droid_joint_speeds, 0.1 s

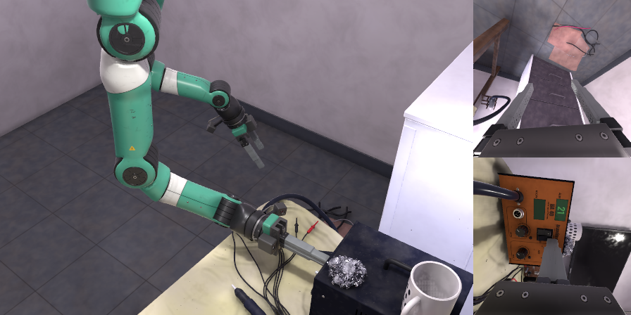R joints -4 -11 70 57 48 44, 356 -322 827, 83 -56 -1, 1 0 100, 0. L joints 0 -24 97 0 -44 0, 236 201 681, 48 0 -88, 0 100 0, 80. Torso joints 289. Base. Camera 201 -1024 1668, -2 77 -63, 100 2 -1

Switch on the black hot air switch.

[-0.02, -0.01, 0.00, 0.01, 0.01, 0.00, 0.98, 0.02, -0.01, 0.00, 0.01, 0.00, -0.02, 0.00, 0.000, 0.000, 0.000, 0.00]
